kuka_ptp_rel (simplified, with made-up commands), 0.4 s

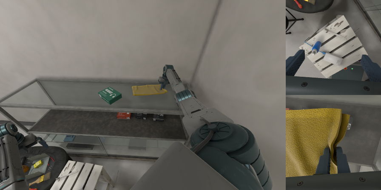R joints 49 48 38 36 -93 -1, 607 -749 1044, 12 6 -99, -56 -82 -12, 11. L joints 44 0 63 0 -107 0, 723 240 991, 0 0 -100, 0 -100 0, 110. Torso joints 894. Camera 118 -58 1617, 58 -52 -62, -67 -75 0

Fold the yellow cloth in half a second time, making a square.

R: PTP_REL {A1 -0.28, A2 0.20, A3 0.42, A4 0.53, A5 -0.09, A6 0.13}
R: GRIP(5.2)
L: PTP_REL {A1 -0.03, A2 -0.01, A3 0.09, A4 -0.01, A5 -0.05, A6 0.00}
